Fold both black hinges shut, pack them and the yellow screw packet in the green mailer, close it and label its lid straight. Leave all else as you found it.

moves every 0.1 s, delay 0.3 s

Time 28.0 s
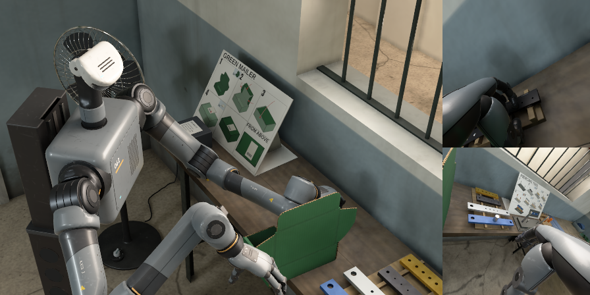C538 R524796504500600500598500479096t517487622i529606623m506607625r482607621e431800481 L589845616515598509427517434009t517471608i526436608m506456575r487460567e487814644

L496484519496499507500t500509501
L490488532497498505500t500505500i500496500
L487492539497497503500i500501500
L486493539498497503500
L487494539499497504500i500502500
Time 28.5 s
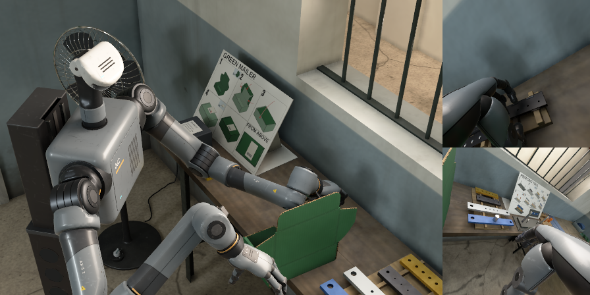C538 R524796504500600500598500479096t517487622i529606623m506607625r482607621e431800481 L588842619508600504427509433025t517481608i527423609m506456575r487460567e488813645

L488495538499498503500
L489496539499499503500e490503523
L490496537500499503500e492501522
L494497523
hold
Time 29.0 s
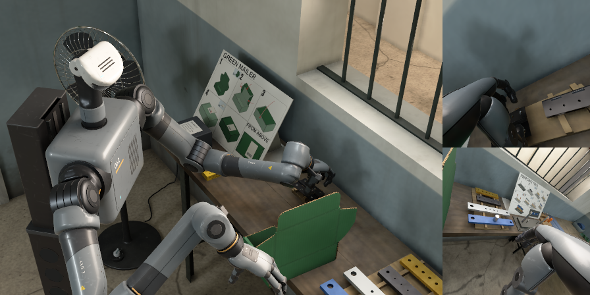C538 R524796504500600500598500479096t517487622i529606623m506607625r482607621e431800481 L581838641503600500430502429026t517483608i527425609m506456575r487460567e481818657

hold
hold
L500500500
hold
L500500501
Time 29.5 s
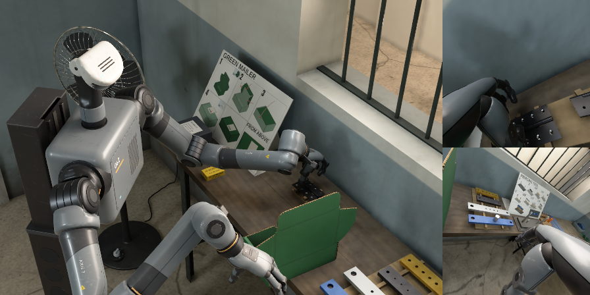C538 R524796504500600500598500479096t517487622i529606623m506607625r482607621e431800481 L578837651500600500430500428026t517483608i527425609m506456575r487460567e479818663

L500500501
hold
hold
hold
L499512501
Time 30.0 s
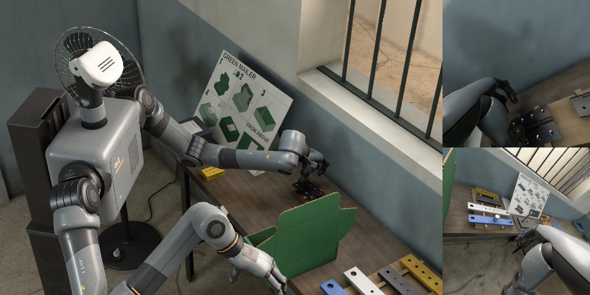C538 R524796504500600500598500479096t517487622i529606623m506607625r482607621e431800481 L578837651500600500430500428026t517483608i527425609m506456575r487460567e479818663

L499523501500501500500
L499521500
L500513500
L500510500
L500509500t501499500i500501500
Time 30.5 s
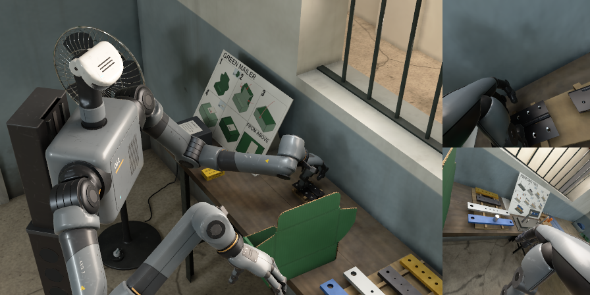C538 R524796504500600500598500479096t517487622i529606623m506607625r482607621e431800481 L578843652500600500430500429026t517483608i527425609m506456575r487460567e478819663

L502506501499500501500
L505505503498500502500
L507505505498500503500
L507505505498500504500i500501500
L504506504495499509500t500497500i500503499m500500499r500500499
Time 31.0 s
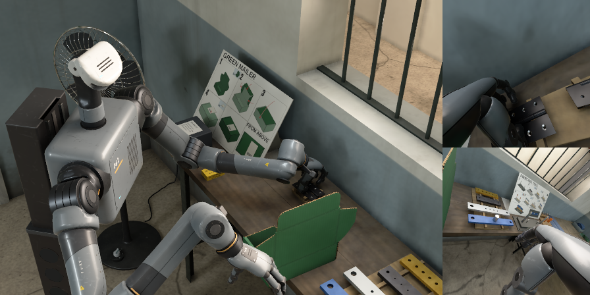C538 R523796504500600500598500479096t517487622i529606623m506607625r482607621e431799481 L578847652499600499429499429025t517482607i526426609m506456575r487460567e477819662

L502508502492499513500t500496500i499504498m500500497r500500497
L501508501490500515500i500504499
L500508501490500515500t500501501i500502500m500500501r500500501
L500506501494500510500t500500502i500500501
L501505501497500505500t501497501i500502500m500500501r500500501
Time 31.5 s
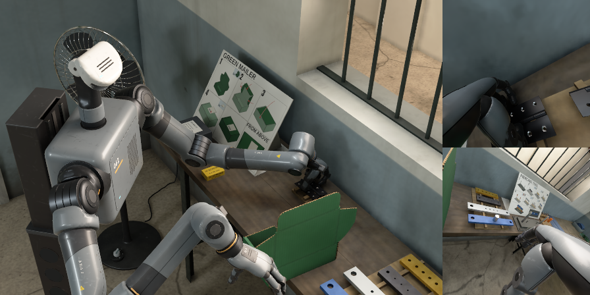C538 R524796504500600500598500479096t517487622i529606623m506607625r482607621e431800481 L580848653484598489431481430022t517481606i526429608m506456573r487459565e483816660

L501504501m500500498r500500499
L501504501499500502500t501497500r500500498
L502504501499500502500m500500498r500500498
Lm500500498r500500498
L501502501503500497500
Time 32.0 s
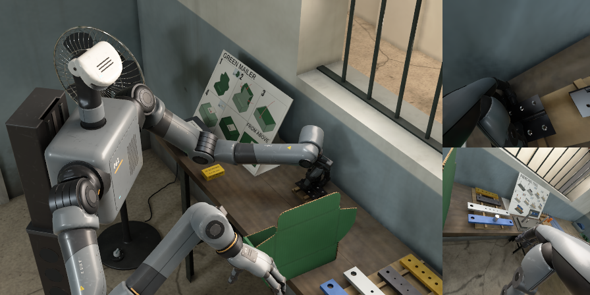C538 R524796504500600500598500479096t517487622i529606623m506607625r482607621e431800481 L579848652472594480435466432019t517479606i526432608m506456573r487460565e489811658

L501501501507500491500t500500501
L501501501508500488500t500497501i500503500
L501500501508500488500i500504499
L501501500508500489500t501496500
L501501500508500489500t501494499i500505498m500500499r500499499
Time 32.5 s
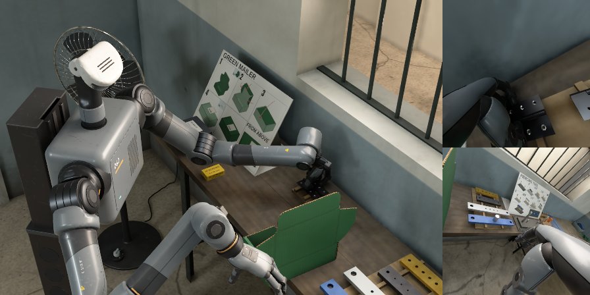C538 R524796504500600500598500479096t517487622i529606623m506607625r482607621e431800481 L581848653479597485432475431018t517478606i526432608m506456571r487460563e487813659

L501501500508500490500t501494499i500505498
L501501500508500490500i500504499m500500498r500500498
L500501501508500489500t501495500i500504499r500500499
L500501501507500489500t501494500i500505499r500500499
L500502501507500489500t501493499i500506498e489504509
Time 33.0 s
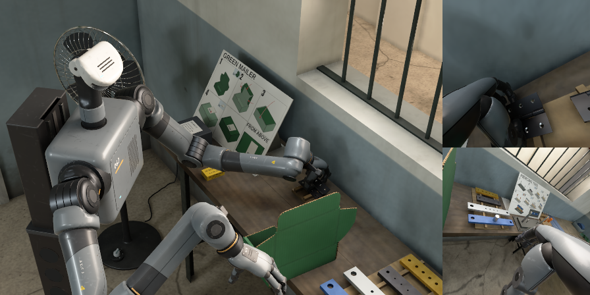C538 R524796504500600500598500479096t517487622i529606623m506607625r482607621e431800481 L582847653500600500430499429012t517474606i526436607m506456570r487459562e480818661

L500502500508500489500t500492498i499507498m500500499r500500499
L500503500508500489500t500491497i499507497
L500503500508500489500t501490497i500508497m500500499
L500503501508500489500t501490497i499508497m500500499r500499499
L500504501507499490500t502490497i499509496m500500499
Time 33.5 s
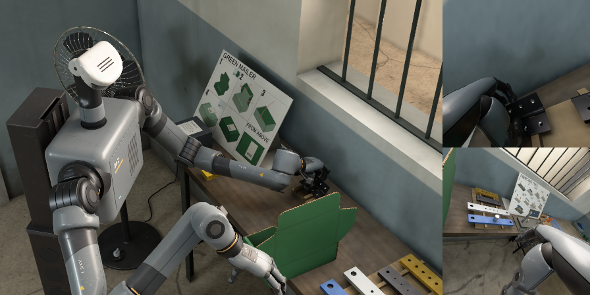C538 R524796504500600500598500479096t517487622i529606623m506607625r482607621e431799481 L582845653520597514432524431008t517472607i525439608m506456568r487459561e474820665

L499505501504498493500t501493498i499508496r500499499
L499506500500496496500t501495499i499508496m500500499r500500499
L499507500499495498500t501494499i499509496
L498507500499495499500t501493498i499510495m500500499r500500499
L498507500499495499500t501492498i499511495r500500499
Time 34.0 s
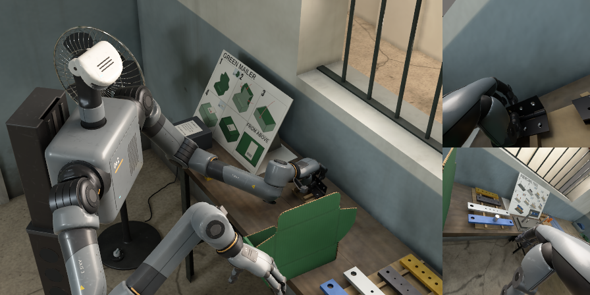C538 R524796504500600500598500479096t517487622i529606623m506607625r482607621e431799481 L582844653536590524439542433000t518462604i525444607m506456566r487458559e470822667

L498508500499495499500t502491497i499511495m500500499r500499498
L499508500499497499500t502490496i499512494
Lt502489495
Li499513493
hold
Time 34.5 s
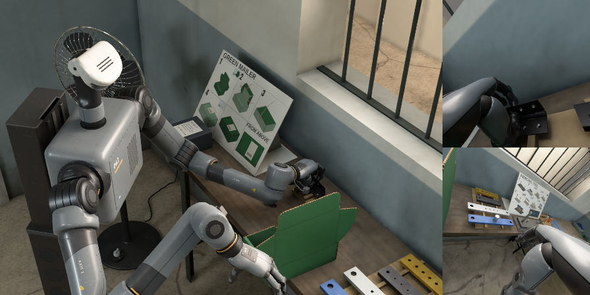C538 R524796504500600500598500479096t517487622i529606623m506607625r482607621e431799481 L581844653537590525447542427000t517460605i525446607m506455564r486457558e471822664

hold
L500507501499502503500t501494498i499507496
L499505501499504505500t501500500i500500499
L499504500499505506500t500501500i500499500
L498502500499505506500t500503500i500498500
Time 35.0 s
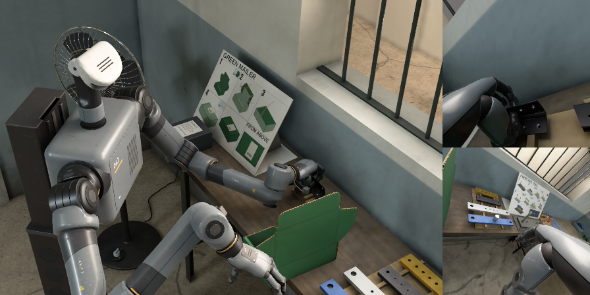C538 R524796504500600500598500479096t517487622i529606623m506607625r482607621e431799481 L581844653537590525447542427000t517460605i525446608m506455564r486457557e471823664

L498500499499505505500t499504500i500498500
L498499499499504505500t500501500i500501500
L497499499499503504500t500505501i500495500m500500501r500500501
L497499499499501502500t500511502i501488500m500501505r500501505
L497499499499500501500t500516503i502480500m500500506
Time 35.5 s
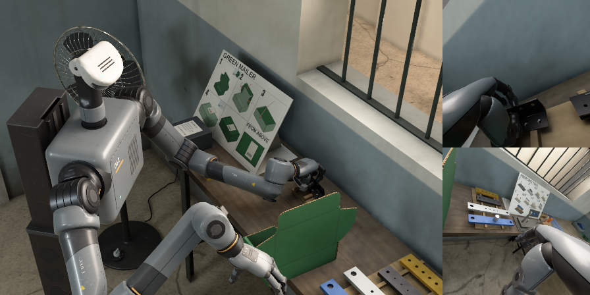C538 R524796504500600500598500479096t517487622i529606623m506607625r482607621e431799481 L580844652530593520436535431000t517463605i525443608m506455564r486457557e470823666

L497500498499500501500t500517502i501483500m500500506r500501505
L497500499499500502500t500512501i501490500m500500506r500501505
L496500499499500502500t500507500m500501504r500501504
L497501499499500501500i500500501m500501504r500501503
L497501499m500500503
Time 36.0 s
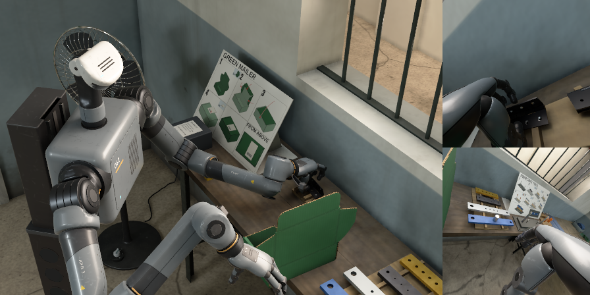C538 R524796504500600500598500479096t517487622i529606623m506607625r482607621e431799481 L579844651526595518434531432023t517479608i527424608m506456570r487458562e469823666

L498502500501500498500
L499504500503500495500m500499502r500500501
L499505500504500494500
L498505500504500494500t501497500i500503500m500500501
L499506500503500496500t500492500i499509500m500500499
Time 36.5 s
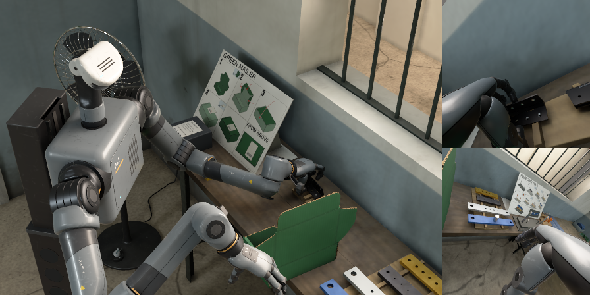C538 R524796504500600500598500479096t517487622i529606623m506607625r482607621e431799481 L577844651527594518434532432028t517484608i527423609m506456575r487460566e468823666

L499506500t500488500i499512500
L499506499500500500500t500499500i500501499
L500506499500500499500t501498499i500502498m500501498r500500498
L500506498t501497498i500504497m500500497r500500497
L500507498500500500500t501493498i500507497
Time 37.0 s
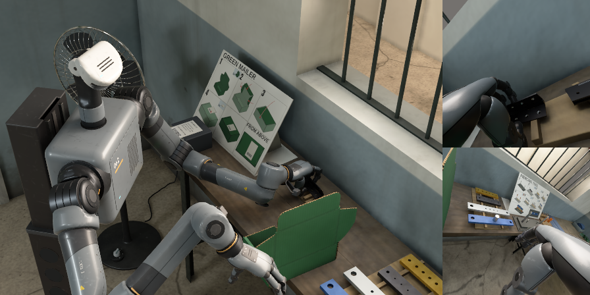C538 R524796504500600500598500479096t517487622i529606623m506607625r482607621e431799481 L576844650535591524437541434016t517476608i526432610m506456575r487459567e466824667

L500505498501500500500t500493498i499508498m500500497r500500497
L499502499500500500500t500496500i500504500m500500497r500500497
L498496498496500506500t500500501i500500502m500500497e504499500
L497491498492500512500t500500501i500500502m500500497r500500497
L496493497490500514500t500499500i500502500r500499498
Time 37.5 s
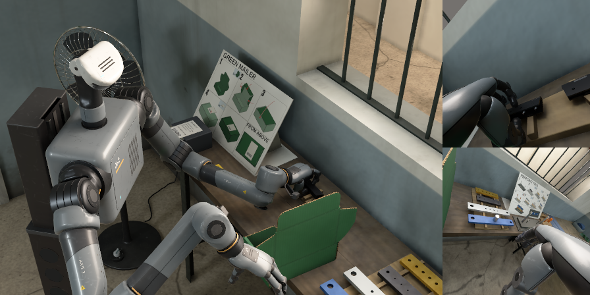C538 R524796504500600500598500479096t517487622i529606623m506607625r482607621e431799481 L576846650536590525438542434008t518471606i526436606m506456571r487459563e465824667

L494499495490500514500t500497499i500504499
L495502496494500509500t499501501i500499501m500500506r500500506
L498503498r500500506
L500503500m500500506r500501505
Lm500500503r500501502
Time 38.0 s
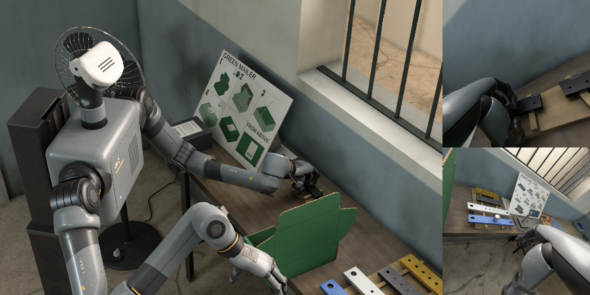C538 R524796504500600500598500479096t517487622i529606623m506607625r482607621e431800481 L573845647516598510431518430005t518469606i525439607m506456567r487459560e468824664

Lt500501500
L499502501500502500500i500498501r500500501
L496506502499505499500
L495508503498504500500
L496507503499502501500
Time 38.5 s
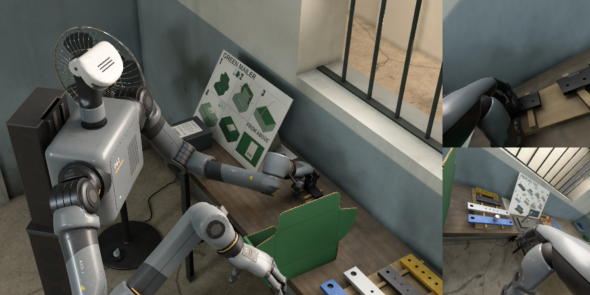C538 R524796504500600500598500479096t517487622i529606623m506607625r482607621e431800481 L573845647515598510431517430008t517471608i525437608m506456575r487460566e469824663

L499501502499502503500t500506500i501492502
L501490501498503506500t500511501i501486502
L505482502496505509500t500506500i501490502
L509479502495508510500t500507500i501493500
L511480502495509510500t500510504i500493504
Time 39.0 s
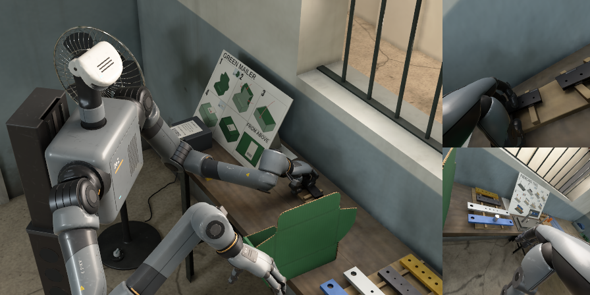C538 R524796504500600500598500479096t517487622i529606623m506607625r482607621e431800481 L571845648514599507426515434014t517474608i526432609m506456575r487460567e466825665

L513482502495510510500t500512508i500491508
L515485502495510510500
L516488502495510509500
L512491502495507507500
L505495501
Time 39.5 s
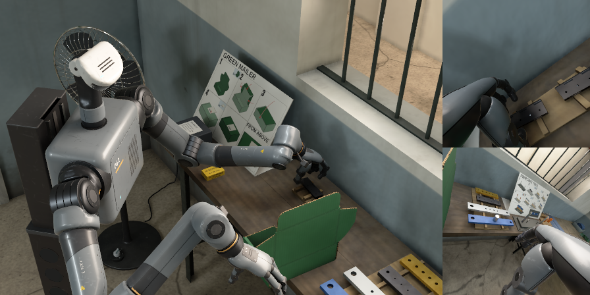C538 R524796504500600500598500479096t517487622i529606623m506607625r482607621e431800481 L576835649495600497416494447037t517489614i527417616m506456575r487460567e476819665

L500498500500501501500i500501500
hold
L500500500
Li500499501m500500501
Lt500504504i500494505m500499512r500501505
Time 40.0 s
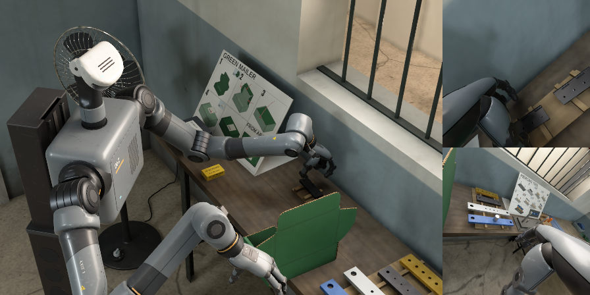C538 R524796504500600500598500479096t517487622i529606623m506607625r482607621e431800481 L580832649486599493412484455040t517492616i527416618m506456575r487460567e484814664

Lt500512507i501486507m500488532r500499524
Lt500517506i501483505m500460546r499473549
Lt500516502i501486501m500440537r496446549
Lm500448518r495436529
Li500497499m500475502
Lt500502500m500490499r498482498
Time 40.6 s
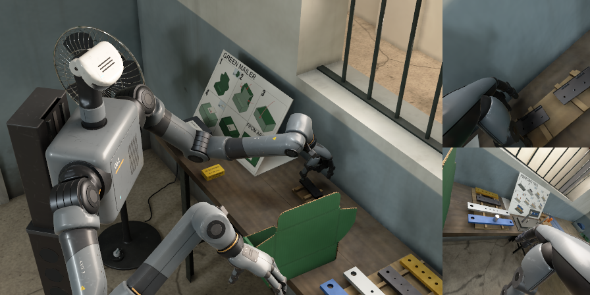C538 R524796504500600500598500479096t517487622i529606623m506607625r482607621e431800481 L580832649486599493412484455063t517503622i528402624m506446607r487459592e484814664

Lr499493499
hold
hold
L500503500t500495501i500503501m500501500r500501500
L500506500t500488502i499511502m500507500r501507500
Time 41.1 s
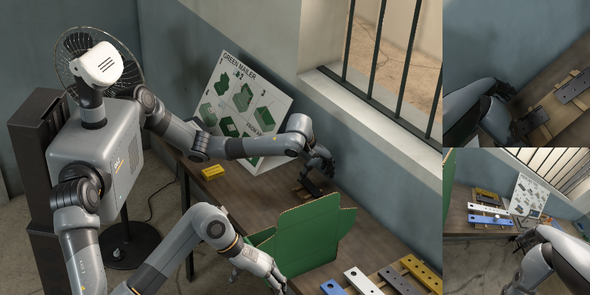C538 R524796504500600500598500479096t517487622i529606623m506607625r482607621e431800481 L580832649486599493412484455096t516513622i529394623m506394625r482396621e484814664

L500507500t500483501i498516501m500512500r501512500
L500507501t500486500i499513500m500512500r501511500
L500507501t500490500i499510500m500512500r501511500
L500507500t500496500i500504500m500510500r501510500
L500507500i500503500m500505500r500504500
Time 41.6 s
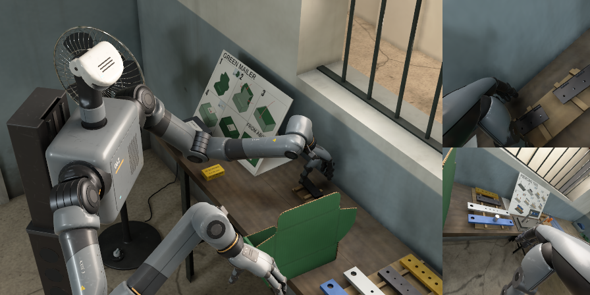C538 R524796504500600500598500479096t517487622i529606623m506607625r482607621e431800481 L580834649486599493412484455084t517502624i528404625m506400625r483400621e483814664

L500507500499500500500t500498500i500501500m500499500r500504500
L500507501t500499500i500501500m500502500
L500508501m500502500
L500513500500500501500
L500518500t500498500i500503500m500502500r500502500
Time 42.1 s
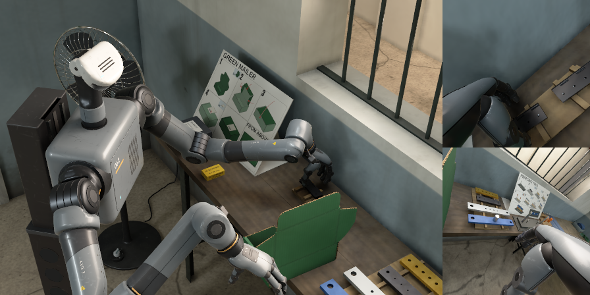C538 R524796504500600500598500479096t517487622i529606623m506607625r482607621e431800481 L580838649486599493412484455063t517493624i527414625m506412625r484412621e482815664

L500513500499500501500t500492500i499508500m500507500r501508500
L501504500499500502500t500488500i499512500m500512500r501512500
L502499501499500502500i499510500m500512500r501511500
L502499501499500502500t500497500i500501500m500500499r500505500
L502500501499500502500t501489498i500505499m500502499r500502500
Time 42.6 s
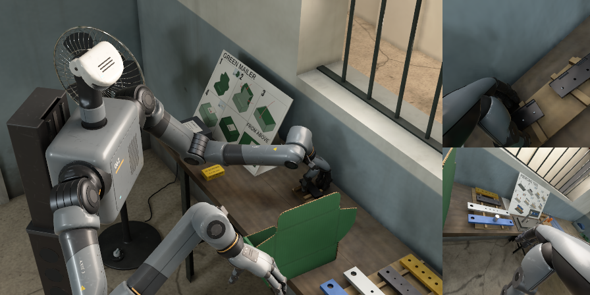C538 R524796504500600500598500479096t517487622i529606623m506607625r482607621e431800481 L580845649484598492413482455057t517490624i527417625m506415625r484416621e481816663

L502500501499499502500t501483496i499509498m500503499r500503500
L502499502499499502500t501481496i499511498m500506499r500504500
L502500501499500502500t501486497i499510498m500506499r500505500
L502500501499500502500t500498500i500506499m500503500r500505500
Lt500503502i500504500r500505500
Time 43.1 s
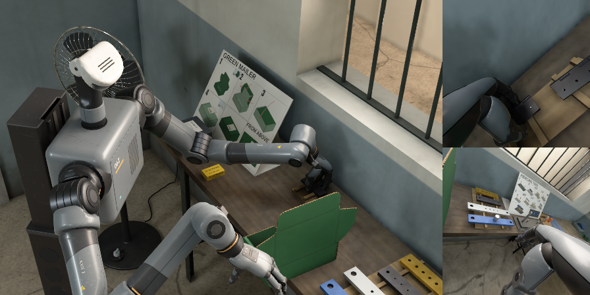C538 R524796504500600500598500479096t517487622i529606623m506607625r482607621e431800481 L581845649480597490414478455032t517474622i526428624m506425624r485426621e483815663

L500498500501500497500t500505502i500500501
L498497499503501493500t500503501i500501501m500501501r500503499
L497497499504501492500m500502501r500503499
L497497499505500491500r500503500e488507508
L496497498506500489500t500496499i500503499m500502499
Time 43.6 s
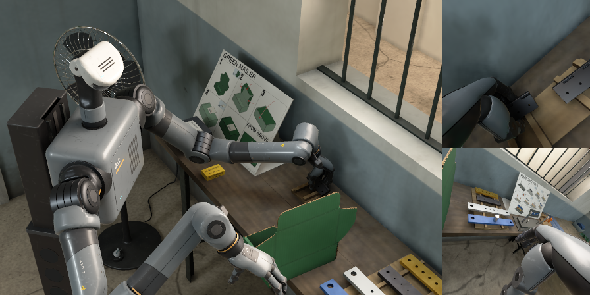C538 R524796504500600500598500479096t517487622i529606623m506607625r482607621e431800481 L582845650479597489414476455021t517469622i525434624m506430623r486433621e485814662

L495497497506500488500t500497499m500501499
L495498497504500491500t500496499i500503499
L496498498503500495500t500496499m500501500
L497499498502500496500t500497500i500502500r500501500
L497499499502500497500i500503500m500502500
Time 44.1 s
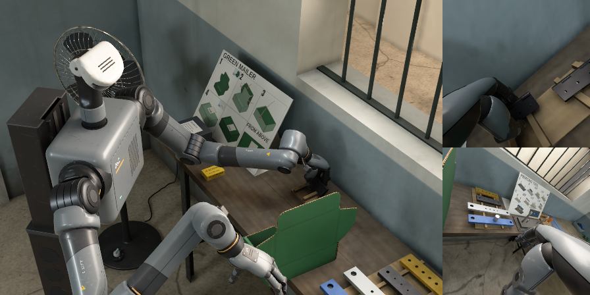C538 R524796504500600500598500479096t517487622i529606623m506607625r482607621e431800481 L581843649498600499411498454019t517469622i525435624m506433624r486436621e477819666

L497500499501500498500t500498500r500502500
Lt500497499i500503499m500502500r500502500
L499499499500500499500t500496499i500504499m500503500r500503500
L498499499501500499500t501495499
Li500503500
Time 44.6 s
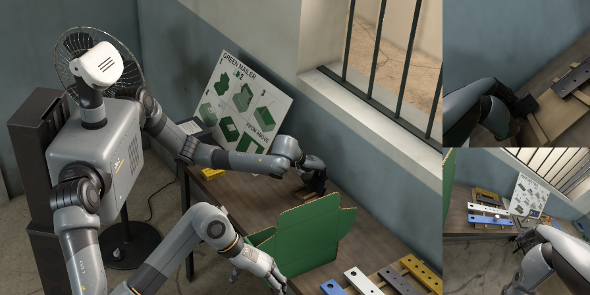C538 R524796504500600500598500479096t517487622i529606623m506607625r482607621e431800481 L579843649506600503411507454013t517465622i525438624m506434623r486437621e473821667

L498499500t501495499i500503500m500502500r500501499
L499499500500500499500t500495499i500504499r500502499
Lt500494498i500506498m500503499
L500496500t500493498
L500491500t501492498m500502500
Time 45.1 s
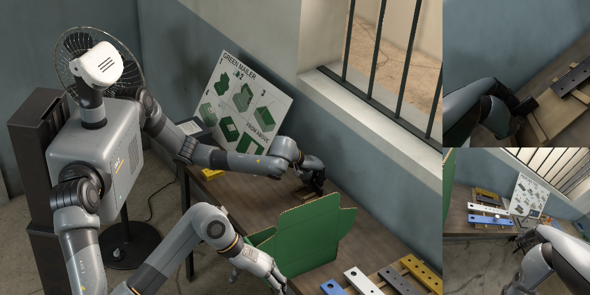C538 R524796504500600500598500479096t517487622i529606623m506607625r482607621e431800481 L579842648507600504411508454007t518462621i525440624m506437623r486440621e472821667

L500483500i500506498r500502499
L500479500t501491497i499507498m500502500
L500485500t501490496i499508498m500503499
L500494500t501488496i499509498
Lt501488495i499509497m500503499
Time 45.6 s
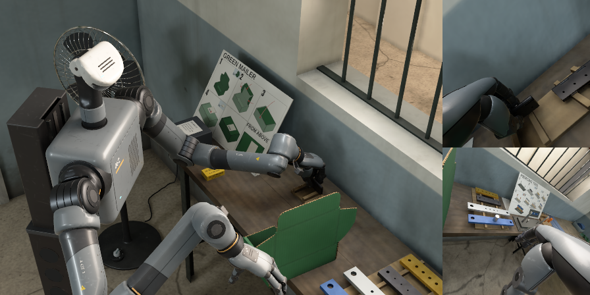C538 R524796504500600500598500479096t517487622i529606623m506607625r482607621e431800481 L579838648508600504412509454005t517461622i525441623m506440623r486440621e473821667

Lt501487495i499510496m500504499r500501500
Lt501486495
hold
Lt502486495r500502499
L500499499
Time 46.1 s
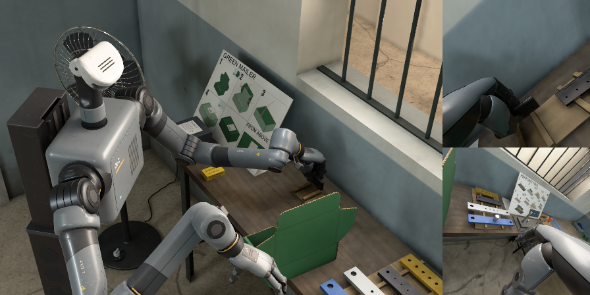C538 R524796504500600500598500479096t517487622i529606623m506607625r482607621e431800481 L579835648508600504412509454004t517461622i525442624m506441623r486441621e474820667

hold
hold
hold
L493493480500507500500
L486486460500513500500
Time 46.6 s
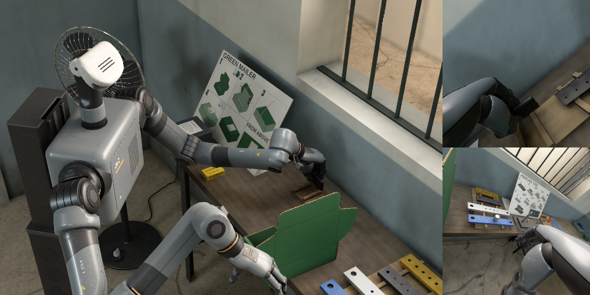C538 R524796504500600500598500479096t517487622i529606623m506607625r482607621e431800481 L579835648508600504412509454004t517461622i525442624m506441624r486441621e474820667

L484482454499514501500e502501494
L485481454499514501500r500501500
L487480455499513502500
L488479455499512503500
L490479454499511503500
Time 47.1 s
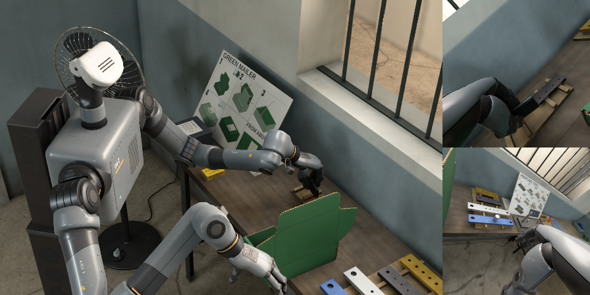C538 R524796504500600500598500479096t517487622i529606623m506607625r482607621e431800481 L573829632508600502405508470004t517461622i525442624m506441624r486441621e474821665

L491482453499510503500
L490488452500509504500
L490495452500507505500
L489506453499506506500
L487517457499506506500e504497483
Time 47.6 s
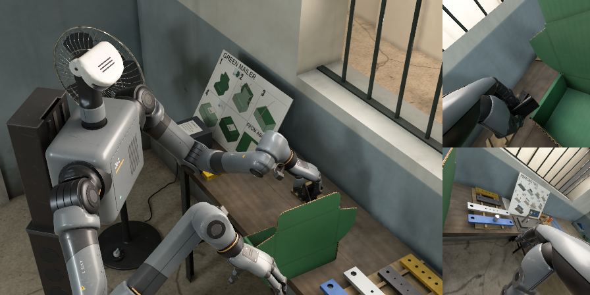C538 R524796504500600500598500479096t517487622i529606623m506607625r482607621e431800481 L567819606503600499400503491004t517461622i525442624m506441624r486441621e481818655

L485528465500505506500e503497497
L485537474500503507500e498501499
L485543483500502508500e492506497
L486545489500502508500e492506501
L492536495e494504505
